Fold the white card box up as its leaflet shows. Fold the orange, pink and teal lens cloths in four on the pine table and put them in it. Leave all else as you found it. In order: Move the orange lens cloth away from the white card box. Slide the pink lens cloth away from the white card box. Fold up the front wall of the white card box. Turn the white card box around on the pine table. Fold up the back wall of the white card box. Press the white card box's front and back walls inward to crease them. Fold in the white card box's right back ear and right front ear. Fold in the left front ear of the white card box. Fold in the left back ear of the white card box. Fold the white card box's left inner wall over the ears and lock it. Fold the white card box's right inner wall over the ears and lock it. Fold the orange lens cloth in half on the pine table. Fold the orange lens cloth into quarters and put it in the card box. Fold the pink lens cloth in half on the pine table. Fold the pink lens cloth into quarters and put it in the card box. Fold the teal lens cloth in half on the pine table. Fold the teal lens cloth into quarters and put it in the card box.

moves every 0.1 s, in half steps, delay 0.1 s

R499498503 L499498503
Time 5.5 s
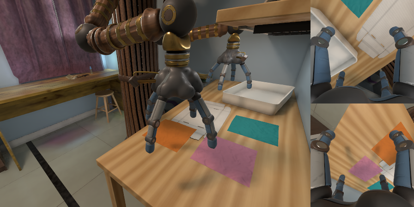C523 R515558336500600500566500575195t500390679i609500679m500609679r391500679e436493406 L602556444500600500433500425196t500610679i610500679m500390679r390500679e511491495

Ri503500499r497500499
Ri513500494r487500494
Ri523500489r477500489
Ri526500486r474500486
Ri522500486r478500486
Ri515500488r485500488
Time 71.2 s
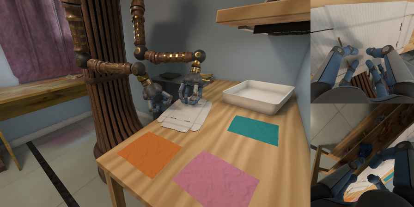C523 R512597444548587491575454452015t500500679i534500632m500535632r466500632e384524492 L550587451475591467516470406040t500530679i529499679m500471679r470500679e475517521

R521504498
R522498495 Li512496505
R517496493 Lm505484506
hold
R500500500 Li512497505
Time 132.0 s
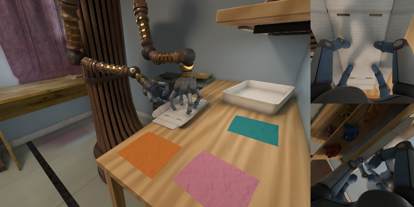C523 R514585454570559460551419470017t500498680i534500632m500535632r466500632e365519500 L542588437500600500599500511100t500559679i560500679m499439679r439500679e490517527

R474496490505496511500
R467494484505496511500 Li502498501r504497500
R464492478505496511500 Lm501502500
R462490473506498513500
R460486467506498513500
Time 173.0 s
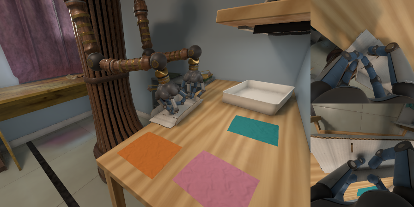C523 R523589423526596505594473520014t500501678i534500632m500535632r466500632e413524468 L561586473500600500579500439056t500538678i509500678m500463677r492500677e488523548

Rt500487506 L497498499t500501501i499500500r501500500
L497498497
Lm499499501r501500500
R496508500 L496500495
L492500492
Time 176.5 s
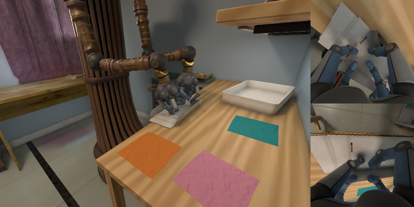C523 R523589423526596505594473520016t500499679i534500632m500535632r466500632e413524468 L548586457500600500579500439051t500536677i532500677m500466677r468500677e488522543

L492498491t500499500i498500500m500501500r502500500
L488498488497500503500t500497499i496500498m500504499r505500498
Rt500491505 L487498486497500503500m500503499r503500498
L487500486496500502500t500501500i501500500m500499500r500500499
L487500486494500502500i503500501m500497501r497500501
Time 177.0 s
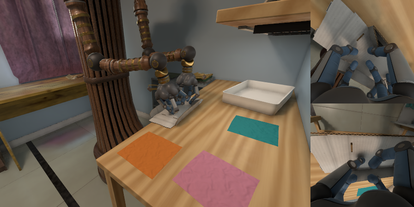C523 R523589423526596505594473520015t500500679i534500632m500535632r466500632e413524468 L546586454498600498579500439047t500534677i529500676m500468676r471500676e488522542

Rt500489505 L487500486t500503501i504500502m500495501r496500502
L488498488497500503500i502500501m500497501
L489498490t500499500i499500500m500501500r501500500
L493498494496498502500i497500499m500504499r503500499
Rt500488505 L497498497497492503500t500501502i505500502m500498502r495500502
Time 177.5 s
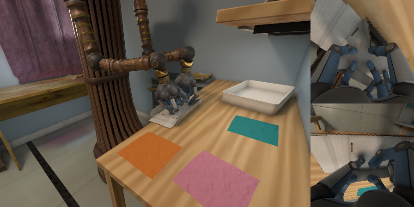C523 R523589423526596505594473520015t500500679i534500632m500535632r466500632e413524468 L543586450496600495579500439052t500536677i532500677m500465677r468500677e488522541

L500498500497484503500t500502502i506500502r494500502
Rt500489504 L500498500499484503500t500502501
hold
Rt500491504
R496506502t500488506
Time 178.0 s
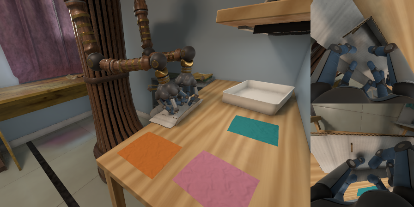C523 R523589423526596505594473520016t500499678i534500632m500535632r466500632e413524468 L543586450494600493585501447055t500538679i537500679m500463679r463500679e488522541

hold
hold
R496508502t500489506 L500498500498494501500
Rt500490506 L500498500499486503500
Rt500491505 L500498500498482505500
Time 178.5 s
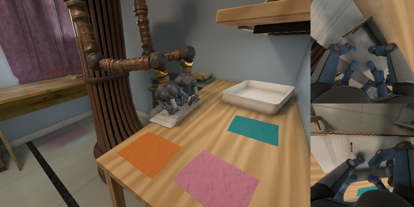C523 R523589423526596505594473520017t500499679i534500632m500535632r466500632e413524468 L543586450494600492586501450056t500538679i537500679m500463679r463500679e488522541

Rt500493504 L499498498498480505500
Rt500493503 L502498499496478506500
R496508502 L501498497496476506500
L502498499496474506500
L500498500496474506500
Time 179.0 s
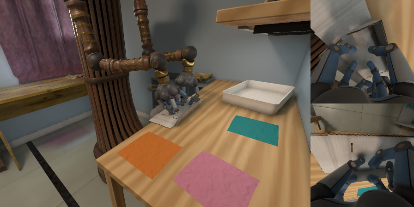C523 R523589423526596505594474520015t500500678i534500632m500535632r466500632e412524468 L543586449491599488595505469056t500538679i537500679m500463679r463500679e488522542

L500500500497474508500
L499500498498472510500
L501500497498474510500
Rt500493504 L501500497499476507500
L501502497499476507500
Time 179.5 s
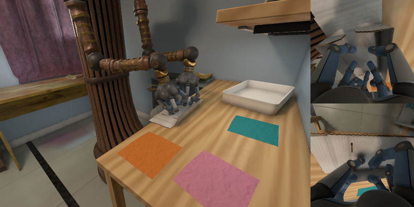C523 R523589423526596505594474520015t500500678i534500632m500535632r466500632e413524468 L543586448486598483599513493056t500538679i537500679m500463679r463500679e489522542

L499502498499478507500
L500502500498482505500
L498500501500486504500
L498500501499492503500
Rt500492504
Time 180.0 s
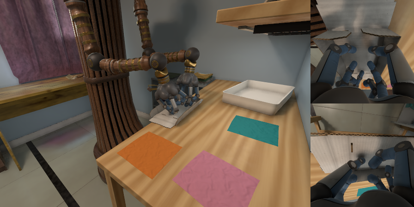C523 R523589423526596505594474520014t500501678i534500632m500535632r466500632e413524468 L543586448484597480598518511056t500538679i537500679m500463679r463500679e489522543

hold
hold
L498502501
L498506501
L498512501
L498514501
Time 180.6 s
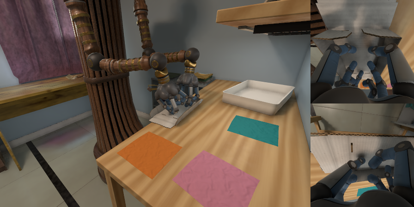C523 R523589423526596505594474520015t500501678i534500632m500535632r466500632e413524468 L544587448485597479598518511054t500536678i537499678m500463679r463500679e488522543

L496514502
L496514502t500502502
R498508501 Lt500503502i501502501
Lt500504502
Rt500491504 L494516502i502503501
Lt500505503i502504502
R499508503t500491505 Lt500506503
Rt500492505
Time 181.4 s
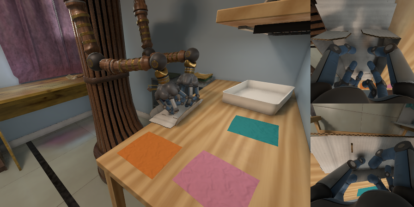C523 R523589423526596505594474520015t500501678i534500632m500535632r466500632e413524468 L544587448486597480598517511053t500535678i537498678m500463679r463500679e489522543

L496516502t500506503i503505502
Rt500490505 Lt500507503
Rt500489505
R497496499500498500500 Li503505502
R496488495500492500500t500491504 Lt500508503
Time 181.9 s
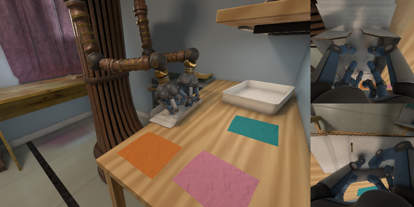C523 R523588423526596505594473521017t500498680i534500632m500535632r466500632e413524468 L544587447486597480598517511054t500536678i537499679m500463679r463500679e489522543

R494480492500488500500t500491504 L496516502i504506502
R495472489502484499500 Lt500509503
R496468486501482497500t500506497 L496514502
R497470482501482497500t500509496 Lt500509503i504506502
R495476478504482498500t500508496 Lt500509503
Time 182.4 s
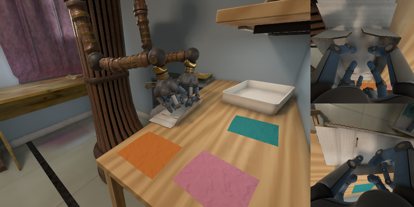C523 R522581419526596510590472534019t500496681i534500632m500535632r466500632e414523466 L544587447485597480598517511055t500537678i537500679m500463679r463500679e489522543

R498482475503480497500 Lt500509503i505506502
R499486468501478497500 Lt500509503
R501488462501476497500
R505488456503476497500
R507490456504478498500
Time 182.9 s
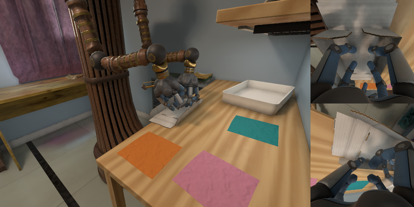C523 R522578410526595518579468552016t500499679i534500632m500535632r466500632e421521461 L543587447485597480598517511055t500537678i537500679m500463679r463500679e488522543

R509492455501478497500
R511494454501476497500 Lt500509504i506505502
R512498453501478497500
R518502451503478497500 Lt500510504
R517508453503480497500
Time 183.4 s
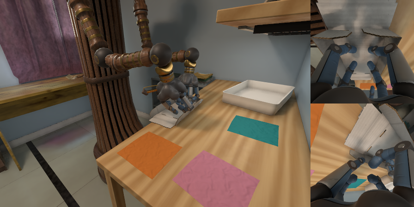C523 R525577397524593526565465567016t500499679i534500632m500535632r466500632e433516452 L543587447486597480598517511055t500537679i537501679m500463679r463500679e488522543

R516510461501482497500
R511518476500486500500
R507526491500492500500
R504532500 Lt500511503i507504501
R504536505
